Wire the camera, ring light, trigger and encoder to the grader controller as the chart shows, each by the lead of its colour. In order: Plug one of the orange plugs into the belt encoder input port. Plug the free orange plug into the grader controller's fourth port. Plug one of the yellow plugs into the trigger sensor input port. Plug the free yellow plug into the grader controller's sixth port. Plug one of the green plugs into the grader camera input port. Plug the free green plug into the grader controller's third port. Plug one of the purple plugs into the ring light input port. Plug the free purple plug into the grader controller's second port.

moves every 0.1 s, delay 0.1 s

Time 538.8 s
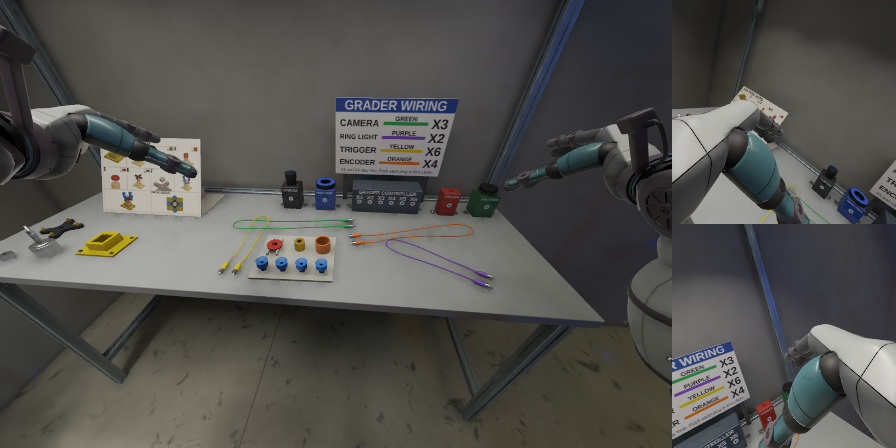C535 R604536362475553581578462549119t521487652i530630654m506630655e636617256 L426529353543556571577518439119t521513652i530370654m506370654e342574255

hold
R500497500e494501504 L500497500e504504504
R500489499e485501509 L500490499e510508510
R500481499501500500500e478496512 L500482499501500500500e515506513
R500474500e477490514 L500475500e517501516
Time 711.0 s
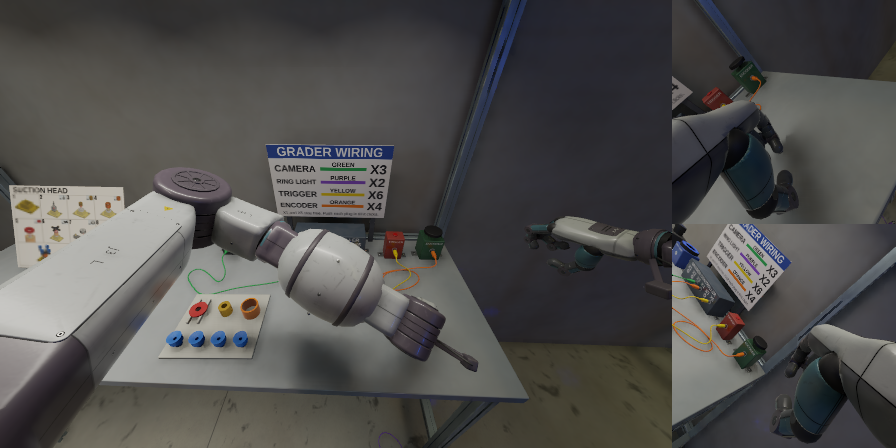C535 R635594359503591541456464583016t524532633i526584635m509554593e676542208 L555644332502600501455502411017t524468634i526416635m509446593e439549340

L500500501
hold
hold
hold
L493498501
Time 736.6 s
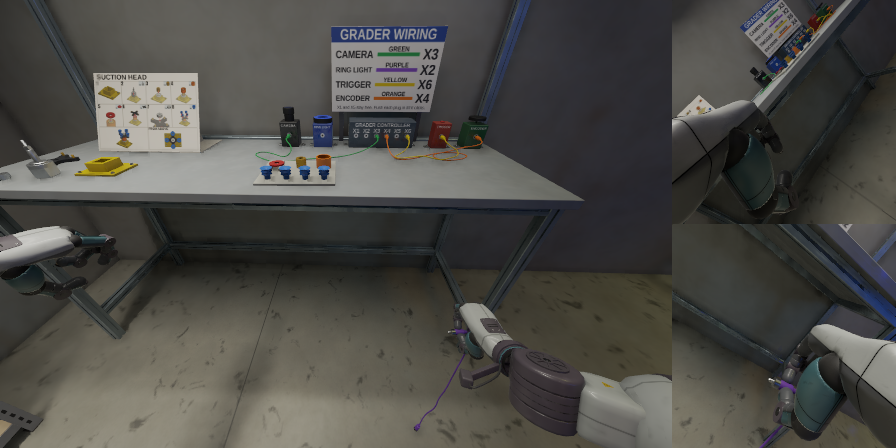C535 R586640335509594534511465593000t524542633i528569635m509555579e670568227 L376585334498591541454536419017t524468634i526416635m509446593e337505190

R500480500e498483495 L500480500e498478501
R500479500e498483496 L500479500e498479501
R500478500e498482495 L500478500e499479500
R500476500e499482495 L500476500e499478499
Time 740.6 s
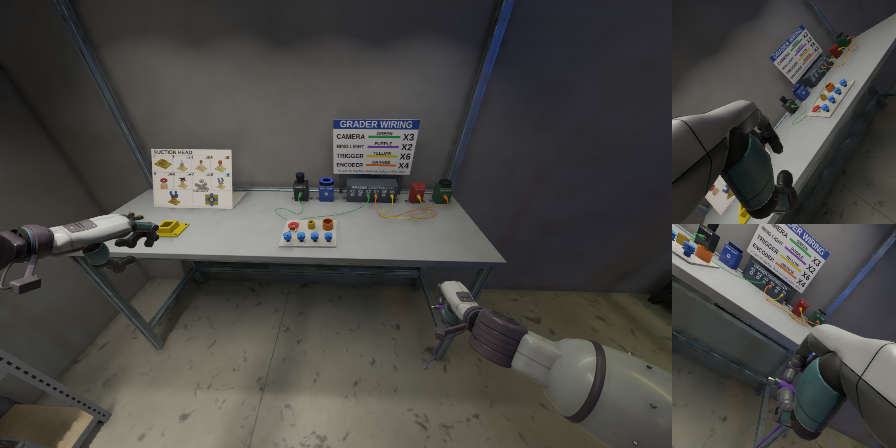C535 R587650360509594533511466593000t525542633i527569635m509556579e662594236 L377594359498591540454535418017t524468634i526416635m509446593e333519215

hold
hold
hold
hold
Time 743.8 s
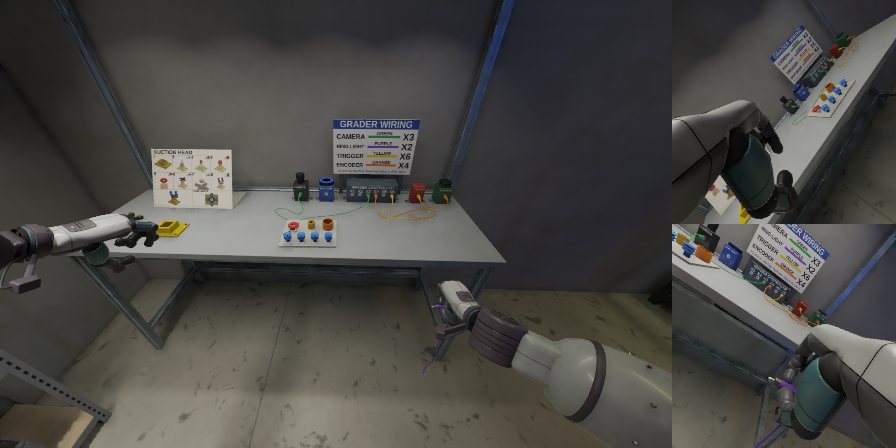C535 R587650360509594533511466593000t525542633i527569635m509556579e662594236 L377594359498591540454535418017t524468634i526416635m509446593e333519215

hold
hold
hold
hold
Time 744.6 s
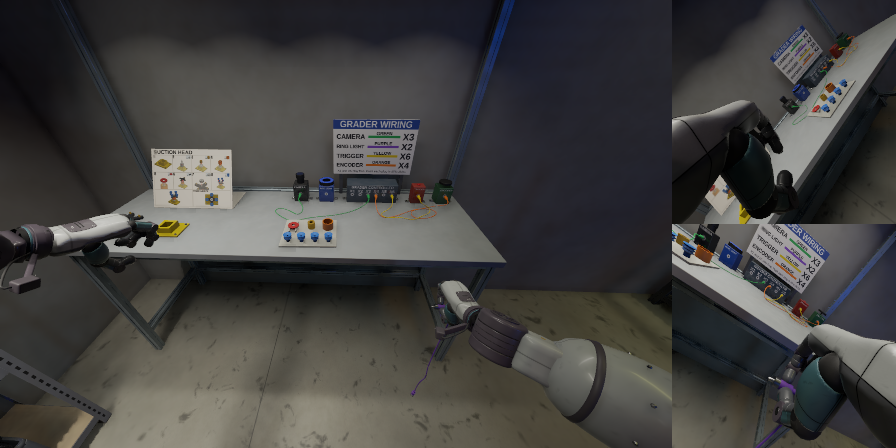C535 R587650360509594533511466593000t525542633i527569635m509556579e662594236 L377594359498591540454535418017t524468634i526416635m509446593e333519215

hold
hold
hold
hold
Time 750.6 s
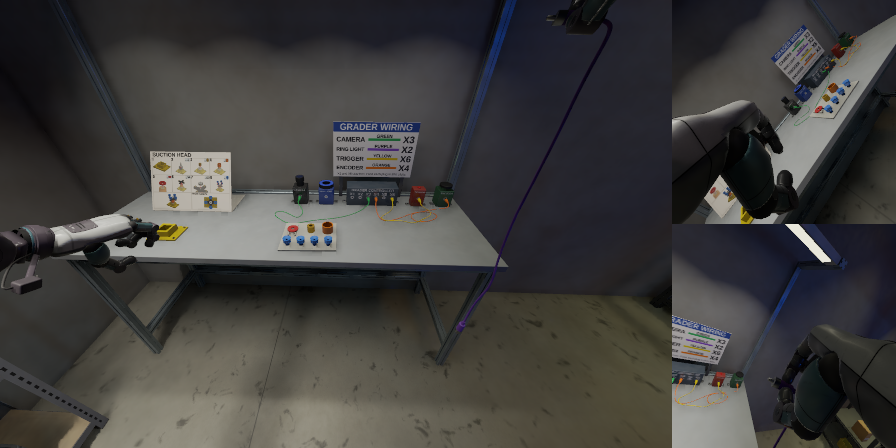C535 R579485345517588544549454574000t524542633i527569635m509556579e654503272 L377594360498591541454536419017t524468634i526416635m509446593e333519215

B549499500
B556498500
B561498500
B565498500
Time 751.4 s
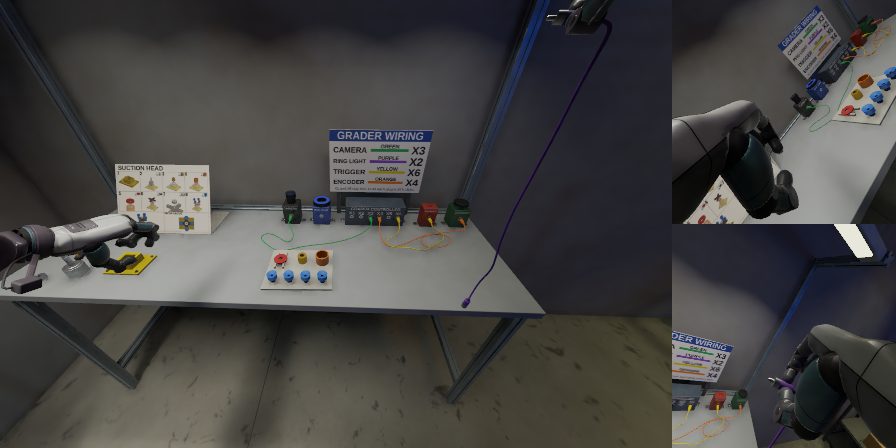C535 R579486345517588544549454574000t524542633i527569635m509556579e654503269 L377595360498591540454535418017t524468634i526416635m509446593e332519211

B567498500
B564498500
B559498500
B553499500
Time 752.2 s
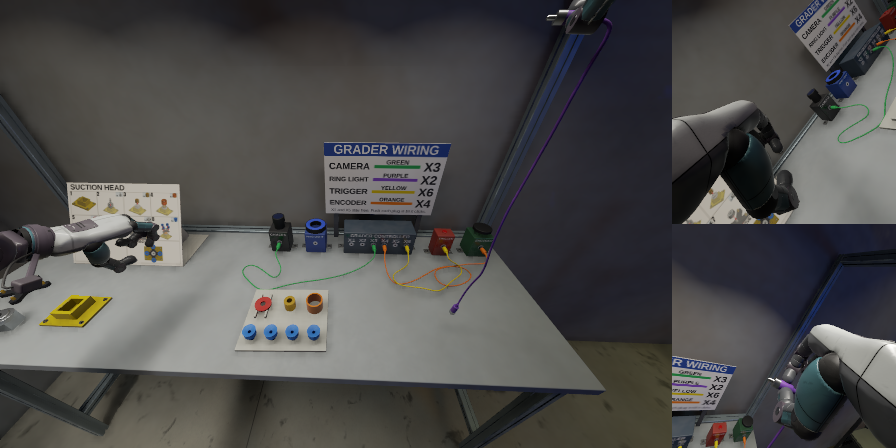C535 R579486345517589543549454574000t524542633i527569635m509556579e654502270 L377595359498592540454535418017t524468634i526416635m509446593e333519213

B511500500
hold
hold
hold
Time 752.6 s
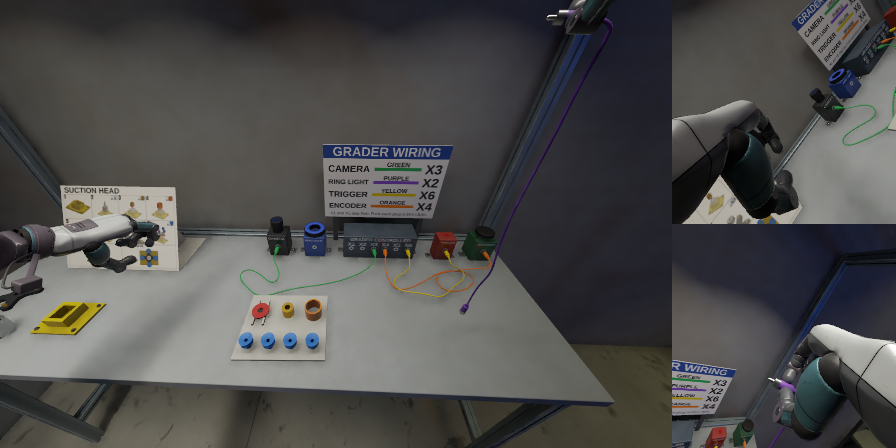C535 R579486345517589543549454574000t524542633i527569635m509556579e654502272 L377595360498592540454535418017t524468634i526416635m509446593e332519215

hold
hold
hold
hold
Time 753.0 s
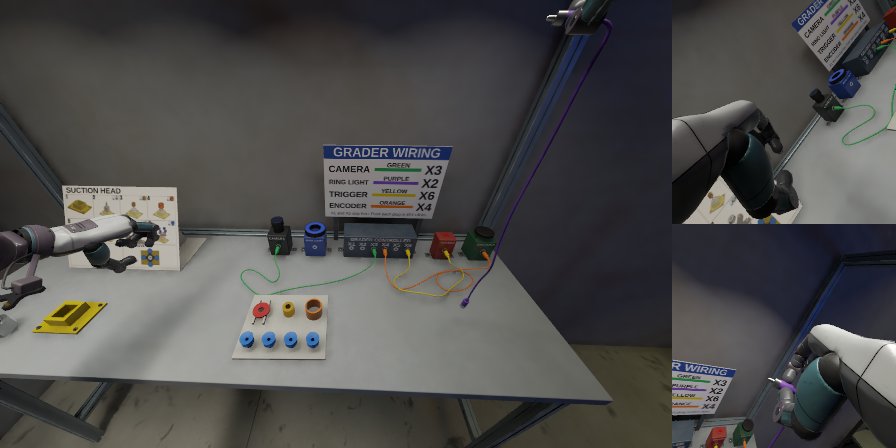C535 R579486345517588544549454574000t524542633i527569635m509556579e654503273 L377595360498591540454535418017t524468634i526416635m509446593e333519215

hold
hold
hold
hold
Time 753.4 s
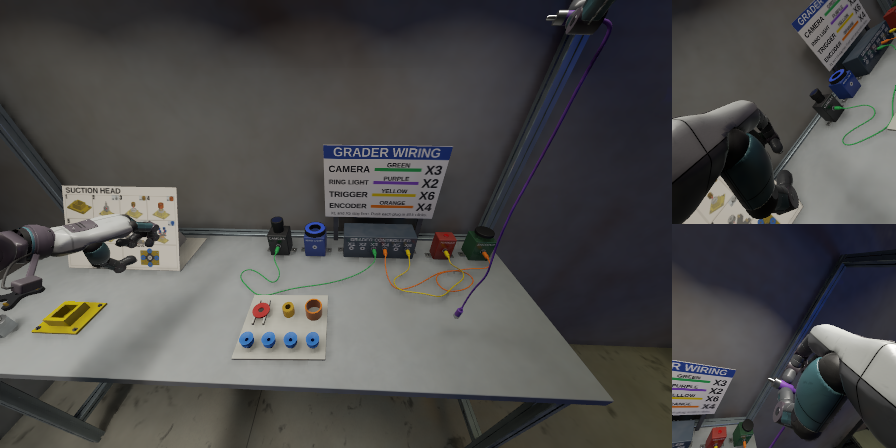C535 R579485345517588544549454574000t524542633i527569635m509556579e654503273 L377595360498591540454535418017t524468634i526416635m509446593e333519215

hold
hold
hold
hold
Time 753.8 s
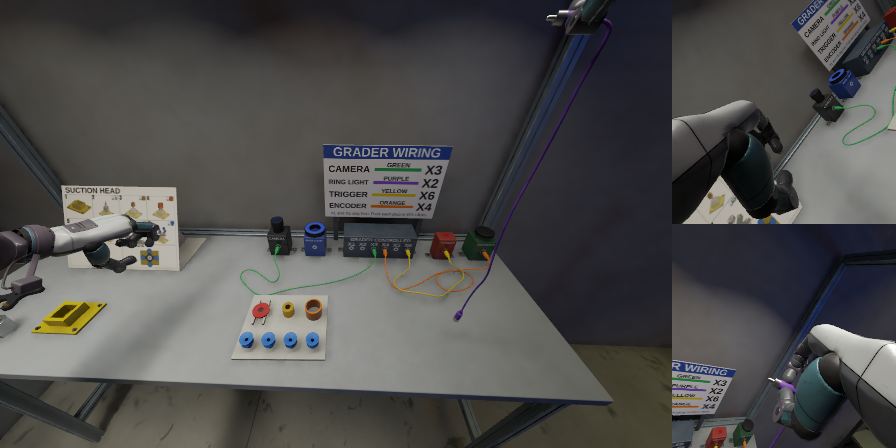C535 R579486345517588544549454574000t524542633i527569635m509556579e654503273 L377595360498591540454535418017t524468634i526416635m509446593e333519215

hold
hold
hold
hold
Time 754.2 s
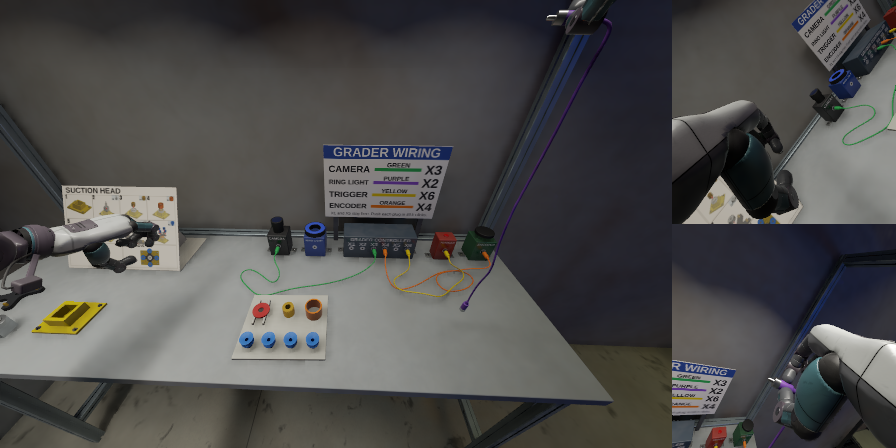C535 R579486345517588544549454574000t524542633i527569635m509556579e654503273 L377595360498591540454535418017t524468634i526416635m509446593e333519215

hold
hold
hold
hold
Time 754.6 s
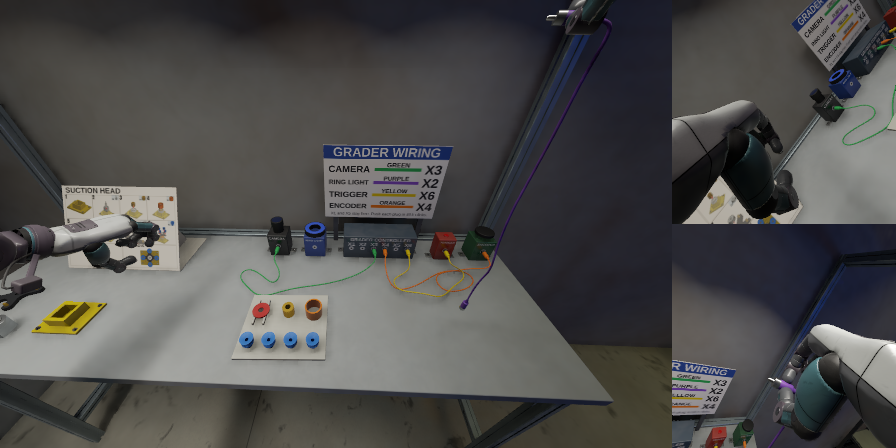C535 R579486345517588544549454574000t524542633i527569635m509556579e654503273 L377595360498591540454535418017t524468634i526416635m509446593e333519215

hold
hold
hold
hold
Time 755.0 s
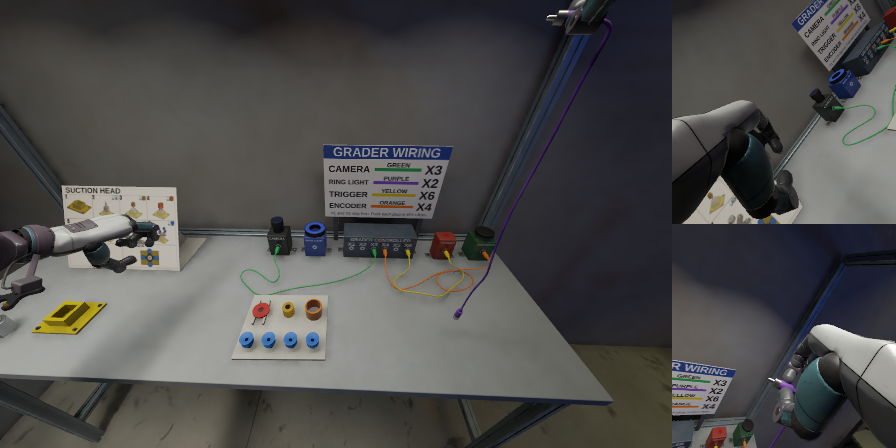C535 R579486345517588544549454574000t524542633i527569635m509556579e654502273 L377595360498591540454535418017t524468634i526416635m509446593e333519215

hold
hold
hold
hold
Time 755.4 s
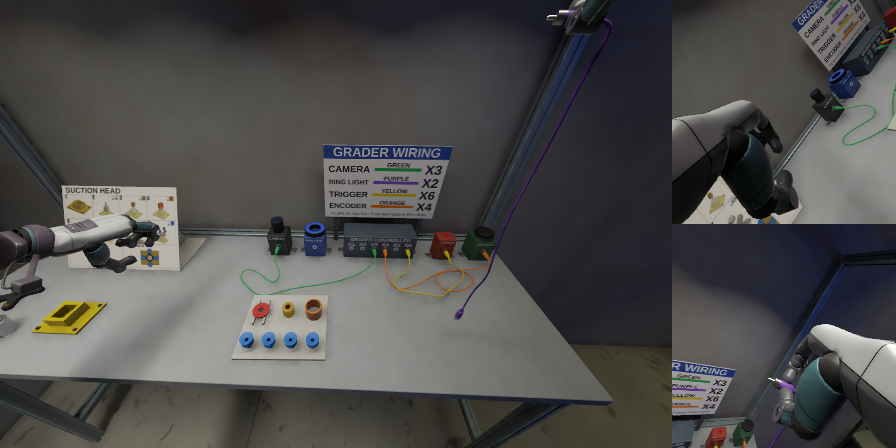C535 R579486345517588544549454574000t524542633i527569635m509556579e654503273 L377595360498591540454535418017t524468634i526416635m509446593e333519215

hold
hold
hold
hold
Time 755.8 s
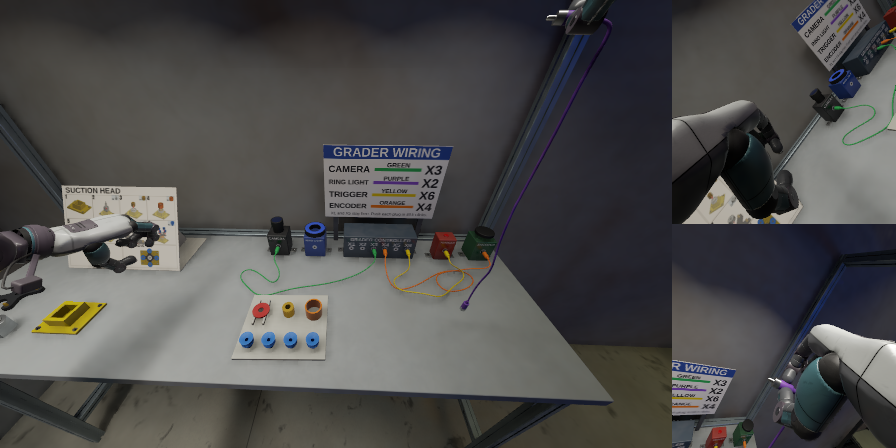C535 R579486345517588544549454574000t524542633i527569635m509556579e654503273 L377595360498591540454535418017t524468634i526416635m509446593e333519215

hold
hold
hold
hold
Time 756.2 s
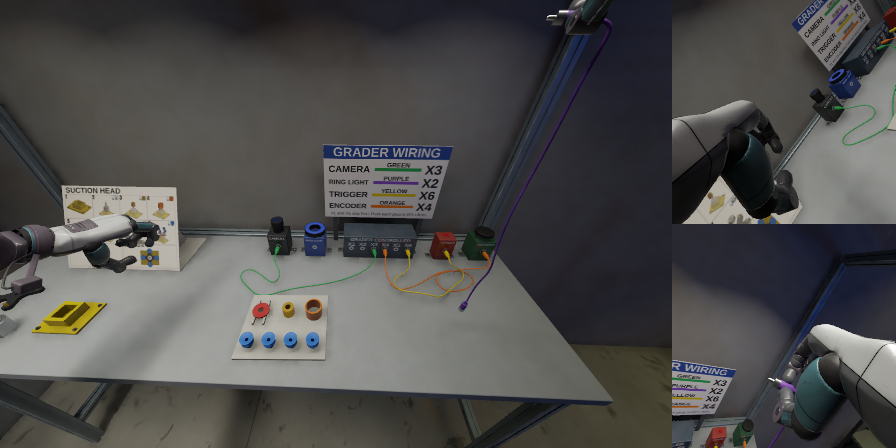C535 R579486345517588544549454574000t524542633i527569635m509556579e654503273 L377595360498591540454535418017t524468634i526416635m509446593e333519215

hold
hold
hold
hold
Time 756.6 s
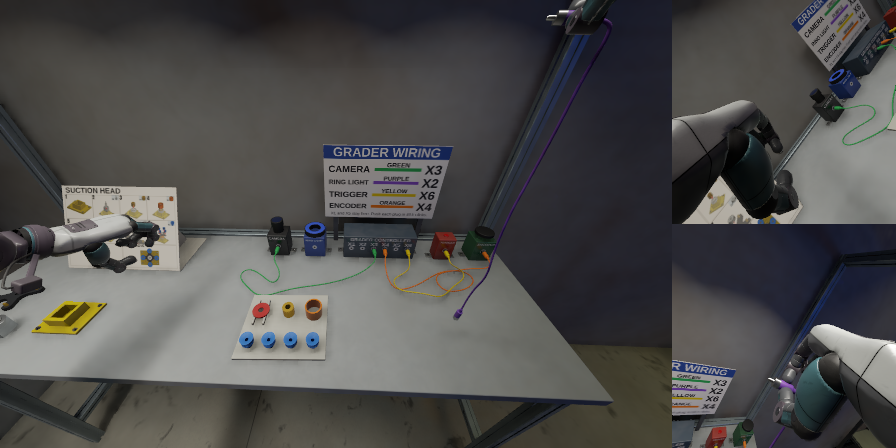C535 R579486345517588544549454574000t524542633i527569635m509556579e654503273 L377595360498591540454535418017t524468634i526416635m509446593e333519215

hold
hold
hold
hold
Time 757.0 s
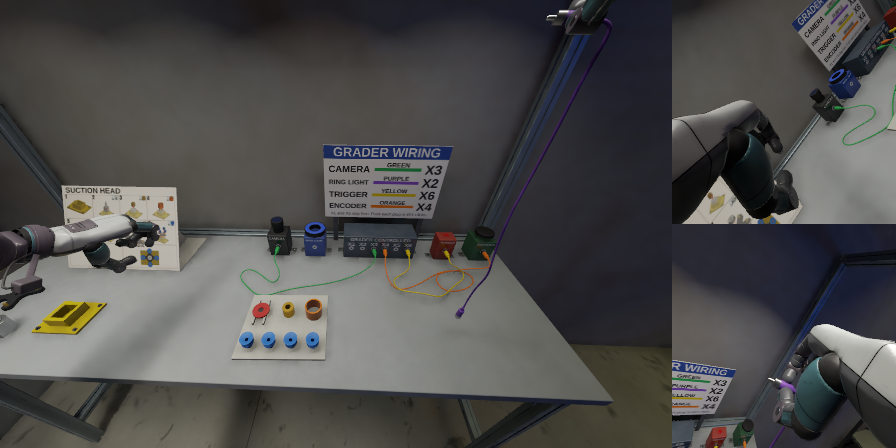C535 R579486345517588544549454574000t524542633i527569635m509556579e654503273 L377595360498591540454535418017t524468634i526416635m509446593e333519215

hold
hold
hold
hold
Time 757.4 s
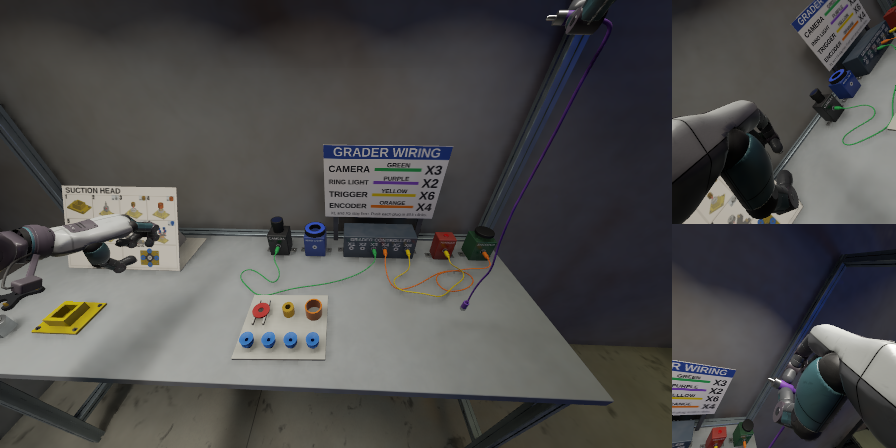C535 R579486345517588544549454574000t524542633i527569635m509556579e654503273 L377595360498591540454535418017t524468634i526416635m509446593e333519215

hold
hold
hold
hold
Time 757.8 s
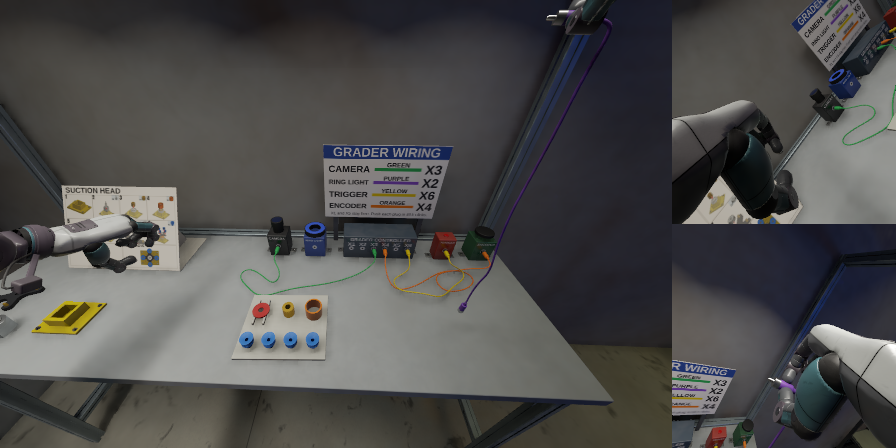C535 R579486345517588544549454574000t524542633i527569635m509556579e654503273 L377595360498591540454535418017t524468634i526416635m509446593e333519215

hold
hold
hold
hold
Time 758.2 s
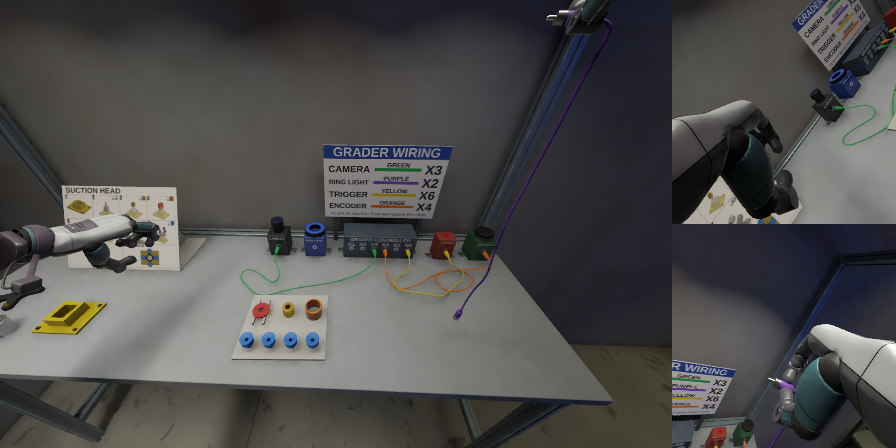C535 R579486345517588544549454574000t524542633i527569635m509556579e654503273 L377595360498591540454535418017t524468634i526416635m509446593e333519215

hold
hold
hold
hold
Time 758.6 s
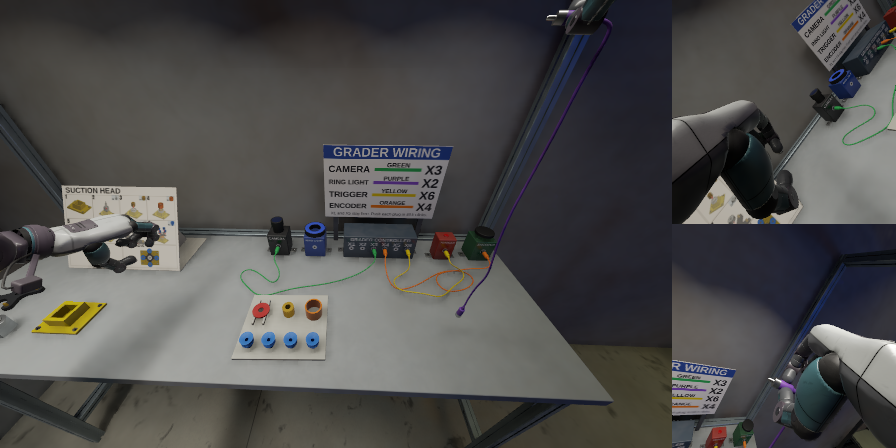C535 R579486345517588544549454574000t524542633i527569635m509556579e654503273 L377595360498591540454535418017t524468634i526416635m509446593e333519215

R500501500
R501504502499499503500e504502495
R501509504498497507500e508505489
R502516505497495513500e515513482
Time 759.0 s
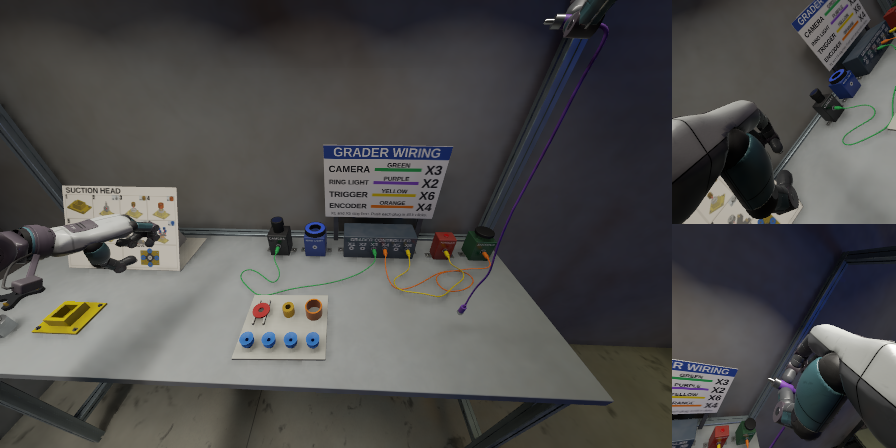C535 R579487346514589543549456575000t524542633i527569635m509556579e655503272 L377595360498591540454535418017t524468634i526416635m509446593e333519215

R502524507497493518500e518523480
R499533511496491522500e520531479
R493543515495491523500e517534483
R481547517496495515500e508525498
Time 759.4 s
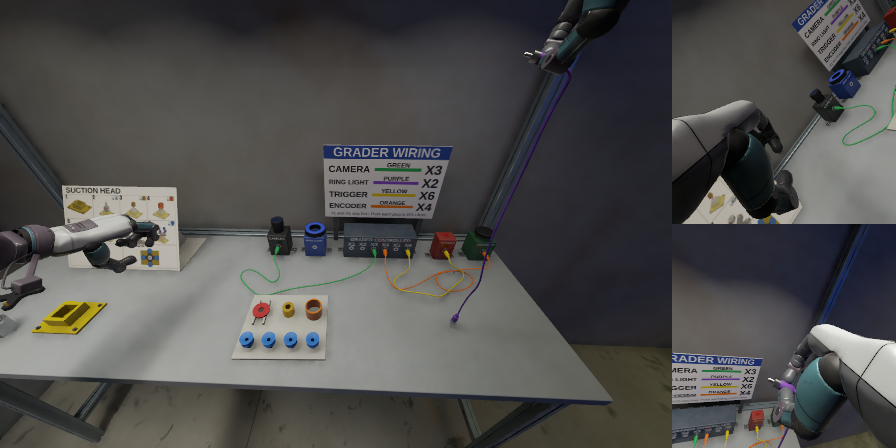C535 R577499350486591538550474583000t524542633i527569635m509556579e661511265 L377594360498591541454535418017t524468634i526416635m509446593e332519215

R469549517496499504500e494510519
R457546516497502496500e481497537
R452543515497505491500e470490550
R450541513497507488500e459487560
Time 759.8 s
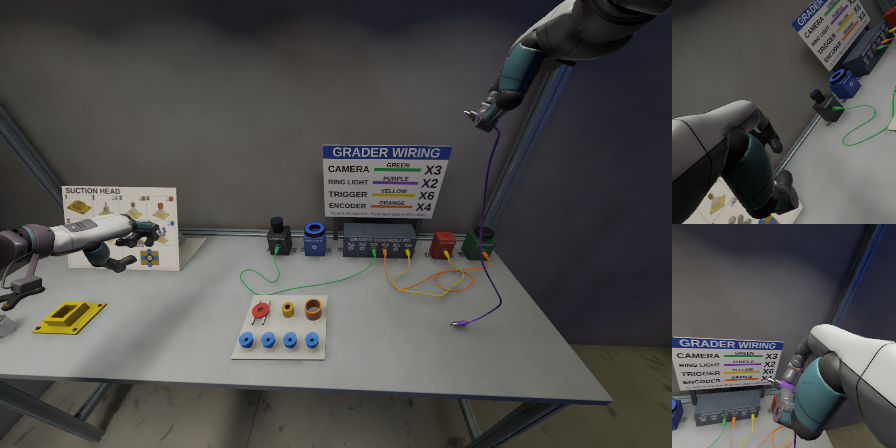C535 R563519356482593533551480584000t524542633i527569635m509556579e660516271 L377594360498591540454535418017t524468634i526416635m509446593e332519215

R450538512497508488500e451476558
R450540513498509488500e444458549 Le500499500
R450539513498510489500e437444540
R452540513498510492500e431441532
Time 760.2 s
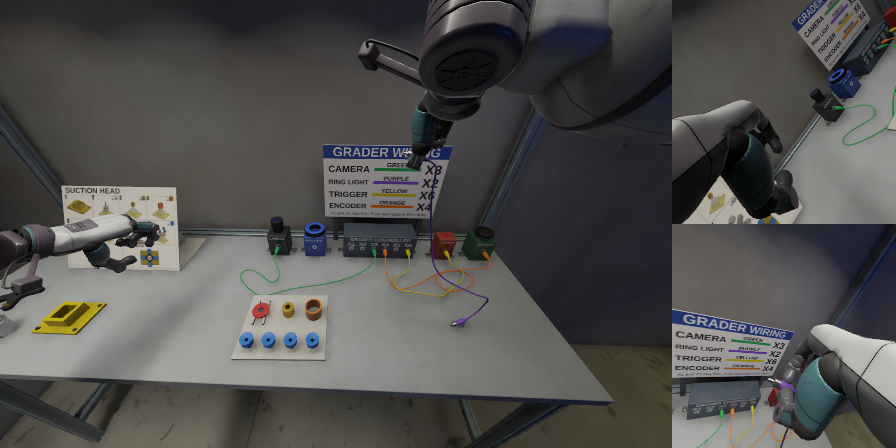C535 R543536362502595530557474578000t524542633i527569635m509556579e640506294 L377594360498592540454535418017t524468634i526416635m509446593e332519215

R454540513498510496500e431448526
R459542515497511503500e442477528
R462543516496511509500e456508532
R465545517495512516500e471529532
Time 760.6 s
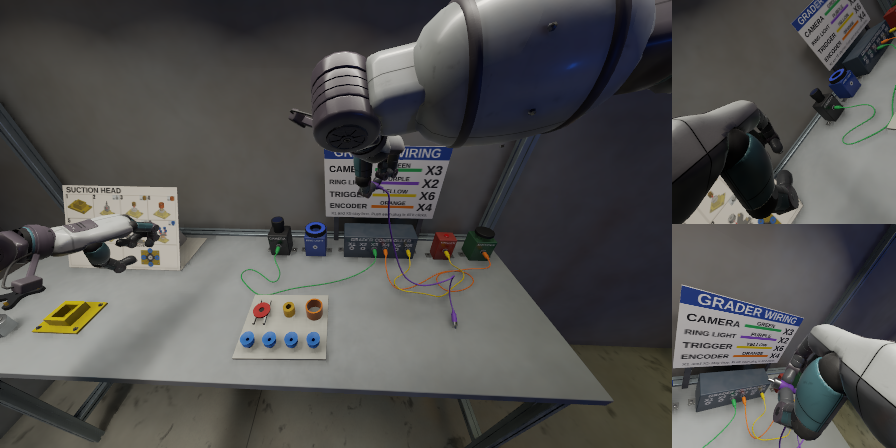C535 R524554369508596526569476569000t524542633i527569635m509556579e613487308 L377595360498591540454535418017t524468634i526416635m509446593e333519216

R467546518494513521500e484539528
R468544518492514524500e493541522
R469546517491514525500e496547520
R469543517490515524500e495545517
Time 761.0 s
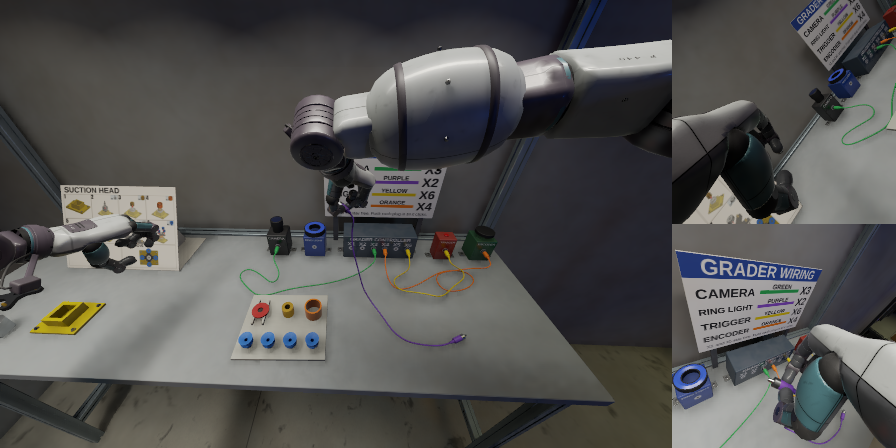C535 R508573375483597516584506554000t524542633i527569635m509556579e603501319 L377594359498592540454535418017t524468634i526416635m509446593e333519215

R470548518489515522500e493547516
R471550520488516518500e486545516
R472551521488517514500e478543516
R474553521487518508500e467540517
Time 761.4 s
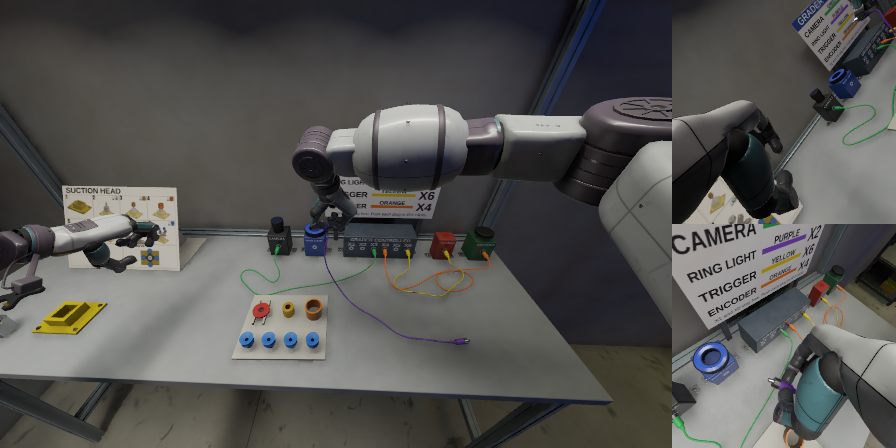C535 R494594383458591508588538530000t524542633i527569635m509556579e598521327 L377595360498591540454535418017t524468634i526416635m509446593e332519215

R477553521487519502500e458537517
R482554522487520498500e453535515
R486555522489519497500e454535511
R490550522493513498500e462532507
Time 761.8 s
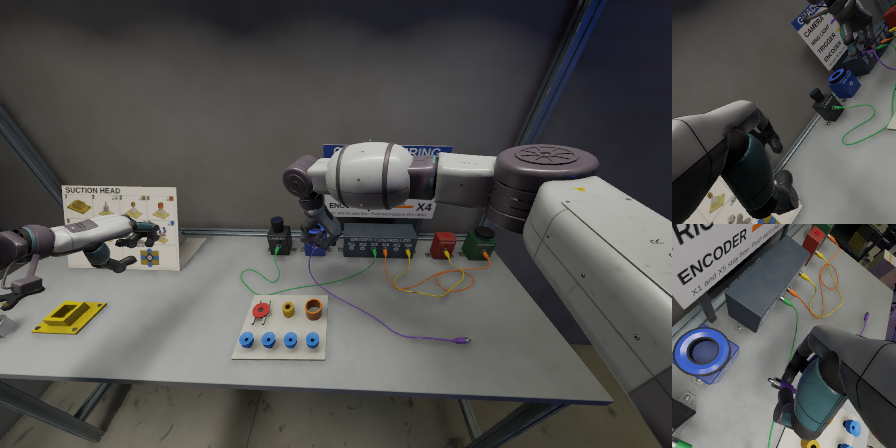C535 R486617392458591502591542496000t524542633i527569635m509556579e581537334 L377595360498591540454535418017t524468634i526416635m509446593e333519215

R494544520496507499500e471528504
R497536517499503499500e480522501
R499528514e486516500
R500520510e492511500
